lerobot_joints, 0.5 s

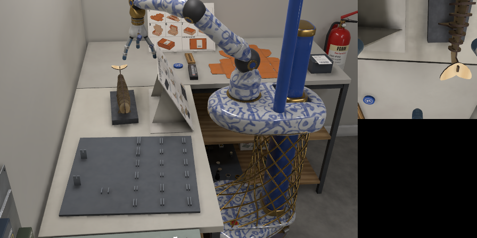R joints -13 44 -63 78 38 80 -22, 536 -214 239, 0 -3 -100, 89 -45 2, 142, tips 0 -82 146, 71 41 147, -71 41 147. Torso joints 580. Base. Camera 515 1655 1030, -8 -84 -53, -100 9 1
{"j1.pos": -12.9, "j2.pos": 43.7, "j3.pos": -63.2, "j4.pos": 78.0, "j5.pos": 37.8, "j6.pos": 79.7, "j7.pos": -22.5, "grip.pos": 100, "thumb_x.pos": 0.0, "thumb_y.pos": -81.6, "thumb_z.pos": 146.3, "index_x.pos": 70.8, "index_y.pos": 41.1, "index_z.pos": 146.8, "middle_x.pos": -70.6, "middle_y.pos": 40.9, "middle_z.pos": 146.8, "t1.pos": 580.2, "forward.pos": 0.0, "left.pos": 0.0, "turn_left.pos": 0.0}

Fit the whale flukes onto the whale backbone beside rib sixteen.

{"done": true}
